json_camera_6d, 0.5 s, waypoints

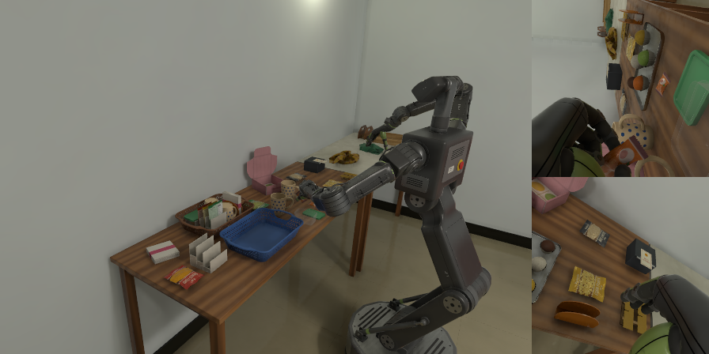R 614 -168 1901, -2 93 36, -66 -28 70, 96, tips 15 -12 123, 21 106 124, 4 106 125, -13 107 122, -28 104 102. L 169 102 1703, -47 42 77, -65 43 -63, 3, tips 18 -33 107, 18 -58 107, 6 -45 64, -10 -41 58, -22 -41 52. Base. Camera 830, 2 -93 -36
{"right": {"position": [0.614, -0.168, 1.901], "rotation": [-0.749, 0.224, -0.623, -0.662, -0.280, 0.695], "gripper": 0.096, "thumb": [0.015, -0.012, 0.123], "index": [0.021, 0.106, 0.124], "middle": [0.004, 0.106, 0.125], "ring": [-0.013, 0.107, 0.122], "little": [-0.028, 0.104, 0.102]}, "left": {"position": [0.169, 0.102, 1.703], "rotation": [0.597, 0.799, -0.069, -0.648, 0.430, -0.629], "gripper": 0.003, "thumb": [0.018, -0.033, 0.107], "index": [0.018, -0.058, 0.107], "middle": [0.006, -0.045, 0.064], "ring": [-0.010, -0.041, 0.058], "little": [-0.022, -0.041, 0.052]}, "base": [0.000, 0.000, 0.000]}

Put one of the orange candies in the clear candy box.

{"right": {"position": [0.614, -0.168, 1.901], "rotation": [-0.749, 0.223, -0.623, -0.662, -0.280, 0.695], "gripper": 0.096, "thumb": [0.015, -0.012, 0.123], "index": [0.021, 0.106, 0.124], "middle": [0.004, 0.106, 0.125], "ring": [-0.013, 0.107, 0.122], "little": [-0.028, 0.104, 0.102]}, "left": {"position": [0.179, 0.134, 1.711], "rotation": [0.597, 0.799, -0.069, -0.648, 0.430, -0.629], "gripper": 0.000, "thumb": [0.018, -0.035, 0.105], "index": [0.019, -0.055, 0.106], "middle": [0.006, -0.045, 0.065], "ring": [-0.011, -0.041, 0.058], "little": [-0.021, -0.041, 0.052]}, "base": [0.000, 0.000, 0.000]}
